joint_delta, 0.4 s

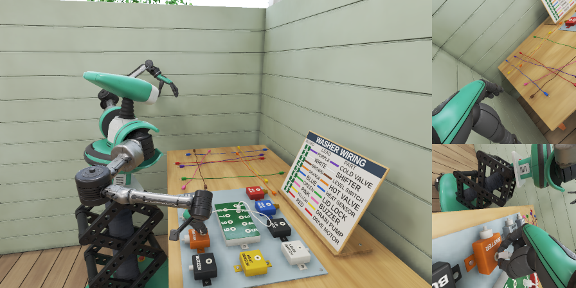R joints 105 139 -96 97 129 -102 -145, 147 -557 54, 45 8 -89, -15 99 1, 0, tips 12 37 124, 22 58 125, 7 45 63, -10 43 56, -22 42 51. L joints 18 109 29 92 125 -89 -14, 413 389 381, 0 0 -100, -85 52 0, 96, tips 15 12 123, 21 -106 124, 4 -106 125, -13 -107 122, -28 -104 102. Torso joints 205. Base. Camera -182 -1181 594, 50 81 -32, 85 -53 0

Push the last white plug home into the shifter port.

R396440564519480487615512t504491500i493509500m500499511r500499506l501498506 L501499499501499499500500 B500500500
